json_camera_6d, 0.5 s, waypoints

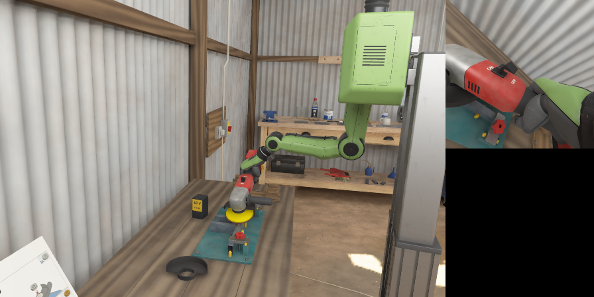R 114 150 1502, 6 92 39, -95 -6 29, 2, tips 15 35 122, 21 58 123, 4 47 122, -12 54 121. Base. Camera 1405, 2 -98 -21
{"arm": {"position": [0.114, 0.150, 1.502], "rotation": [-0.291, 0.387, -0.875, -0.955, -0.064, 0.290], "gripper": 0.002, "thumb": [0.015, 0.035, 0.122], "index": [0.021, 0.058, 0.123], "middle": [0.004, 0.047, 0.122], "ring": [-0.012, 0.054, 0.121]}, "base": [0.000, 0.000, 0.000]}

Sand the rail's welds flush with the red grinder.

{"arm": {"position": [0.114, 0.160, 1.517], "rotation": [-0.326, 0.378, -0.867, -0.945, -0.093, 0.315], "gripper": 0.000, "thumb": [0.017, 0.057, 0.114], "index": [0.021, 0.050, 0.121], "middle": [0.004, 0.047, 0.121], "ring": [-0.012, 0.053, 0.120]}, "base": [0.000, 0.000, 0.000]}
